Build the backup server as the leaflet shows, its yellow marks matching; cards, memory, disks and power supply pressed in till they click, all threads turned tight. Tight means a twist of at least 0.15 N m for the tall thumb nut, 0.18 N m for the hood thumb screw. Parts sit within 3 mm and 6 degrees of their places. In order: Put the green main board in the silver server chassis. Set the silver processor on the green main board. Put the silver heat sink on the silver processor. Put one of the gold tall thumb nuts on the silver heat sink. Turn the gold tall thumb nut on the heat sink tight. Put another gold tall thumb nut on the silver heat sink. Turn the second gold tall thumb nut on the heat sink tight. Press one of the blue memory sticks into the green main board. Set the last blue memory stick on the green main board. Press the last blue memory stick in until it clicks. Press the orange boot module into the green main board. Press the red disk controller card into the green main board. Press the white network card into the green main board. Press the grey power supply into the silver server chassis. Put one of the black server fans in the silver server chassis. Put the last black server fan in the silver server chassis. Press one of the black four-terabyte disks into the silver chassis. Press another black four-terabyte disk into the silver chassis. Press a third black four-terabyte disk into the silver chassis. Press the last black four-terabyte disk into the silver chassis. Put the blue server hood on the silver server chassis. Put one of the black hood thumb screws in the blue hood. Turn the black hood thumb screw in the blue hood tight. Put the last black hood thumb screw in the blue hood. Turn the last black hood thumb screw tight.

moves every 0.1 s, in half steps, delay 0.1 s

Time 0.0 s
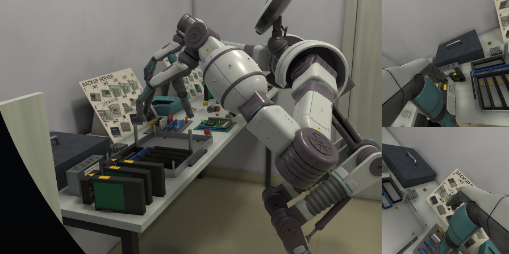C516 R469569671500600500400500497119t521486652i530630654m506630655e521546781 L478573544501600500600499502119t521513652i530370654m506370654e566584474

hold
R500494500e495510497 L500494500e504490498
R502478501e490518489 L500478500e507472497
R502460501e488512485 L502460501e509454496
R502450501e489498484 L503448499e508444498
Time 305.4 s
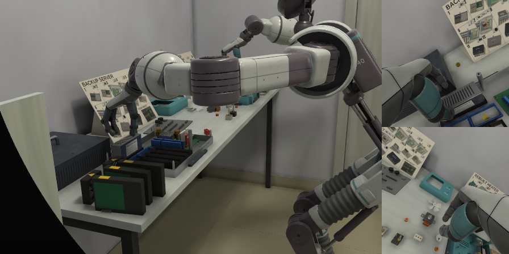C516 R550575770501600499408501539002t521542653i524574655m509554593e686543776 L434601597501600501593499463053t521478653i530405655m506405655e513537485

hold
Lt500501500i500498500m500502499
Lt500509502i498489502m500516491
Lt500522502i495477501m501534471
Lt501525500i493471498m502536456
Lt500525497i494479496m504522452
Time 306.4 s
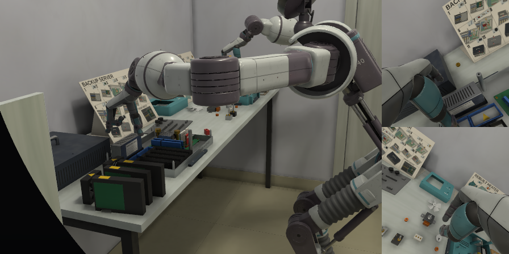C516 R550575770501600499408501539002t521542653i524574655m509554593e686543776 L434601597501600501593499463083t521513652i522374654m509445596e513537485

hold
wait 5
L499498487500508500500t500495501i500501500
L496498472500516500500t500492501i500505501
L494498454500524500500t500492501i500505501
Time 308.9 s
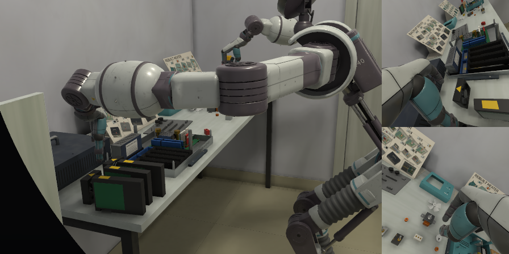C516 R550575770501600499408501539002t521542653i524574655m509554593e686543776 L425600542500600503512503401065t521500653i521384654m509445593e527540472

L488500433498538499500
L489500439497534501500
L492502448497530501500
L495510464497520498500
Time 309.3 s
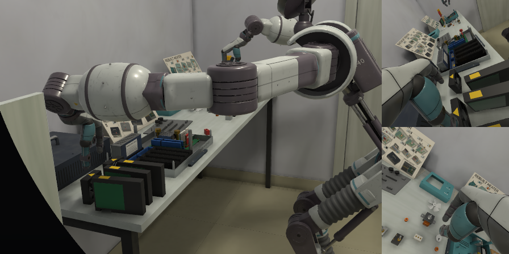C516 R550575770501600499408501539002t521542653i524574655m509554593e686543776 L422599528500600504486503401065t521500653i521384654m509445593e522540476

L495516478497512498500
L496514491
hold
hold
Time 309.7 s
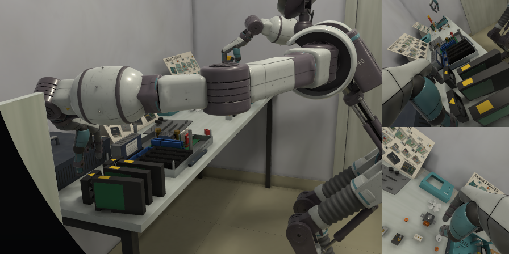C516 R550575770501600499408501539002t521542653i524574655m509554593e686543776 L421602523501600503475503403065t521500653i521384654m509445593e518541479

hold
L499514502
L496528502498502499500
L497536501
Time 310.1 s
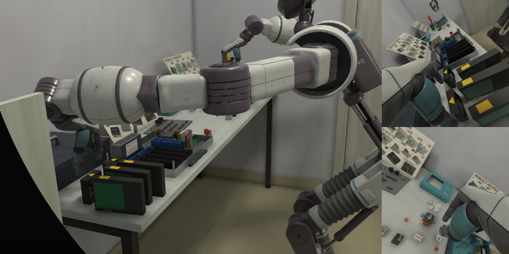C516 R550575770501600499408501539002t521542653i524574655m509554593e686543776 L421602523501600502475502403065t521500653i521384654m509445593e518541479

L497536501
L500534500e499504502
L502526501e496498502
L500512500
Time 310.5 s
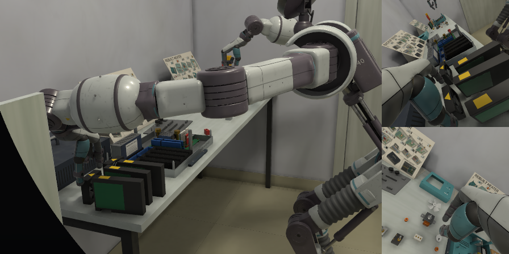C516 R550575770501600499408501539002t521542653i524574655m509554593e686543776 L421610523501600502474502403065t521500653i521384654m509445593e517543481

L500506500
hold
hold
Lt500498500i500502500
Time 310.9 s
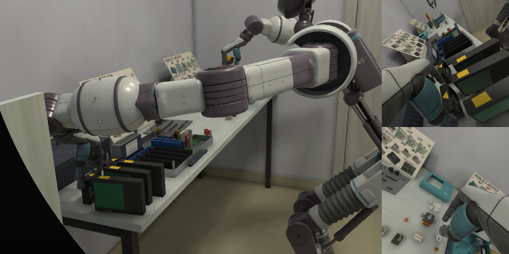C516 R550575770501600499408501539002t521542653i524574655m509554593e686542776 L421612523501600502474502403065t521500653i521384654m509445593e517543481

Lt500495500i500506500
Lt500495500
Lt500495500i500506500
Lt500495500i500506500
Lt500495500i500506500
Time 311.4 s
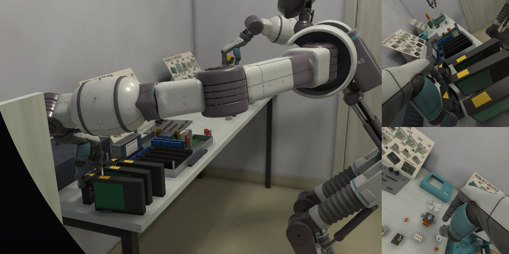C516 R550575770501600499408501539002t521542653i524574655m509554593e686542776 L421612523501600502474502403056t522494653i521391654m509445593e517543481

Lt500495500i500506500
Lt500499500i500501500
Lt500487500i501513500m500500498
Lt501473498i503527498m500501496
Lt502463495i504537494
Lm500500496
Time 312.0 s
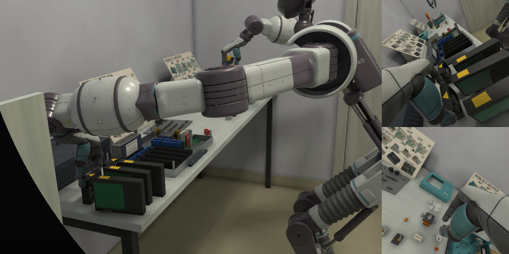C516 R550575770501600499408501539002t521542653i524574655m509554593e686542776 L421612523501600502474502403049t521490653i521396655m509446590e517543481

Lt502462494i504537493m500500496
Li505537494m500500496
Lm500500496
L500496500
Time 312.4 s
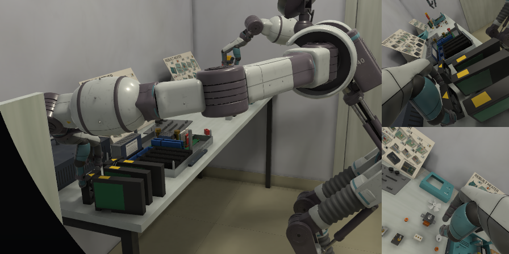C516 R550575770501600499408501539002t521542653i524574655m509554593e686542776 L421612523501600501474502403048t521490653i521396655m509446585e517543481

L500478500m500500496
L500454500
L501426503t503463494m500499497
L501406506
